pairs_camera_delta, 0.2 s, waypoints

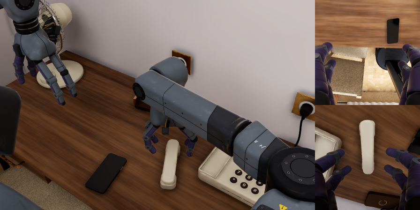R 40 124 1041, 4 77 64, -99 -6 13, 90, tips 22 -59 177, 22 50 176, -22 50 176, -22 -50 176. L -320 -57 967, 4 76 65, 81 36 -47, 151, tips 22 88 176, 22 -88 176, -22 -88 176, -22 88 176. Camera 874, -4 -76 -65

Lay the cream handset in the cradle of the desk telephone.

R: position x=-1 y=+2 z=+2 rotation rx=+0.3 ry=-0.1 rz=+0.0 grip=+3 thumb thumb_x=+0 thumb_y=+3 thumb_z=+0 index index_x=+0 index_y=+6 index_z=+0 middle middle_x=+0 middle_y=+6 middle_z=-1 ring ring_x=+0 ring_y=-6 ring_z=+0 | L: position x=+0 y=+0 z=-1
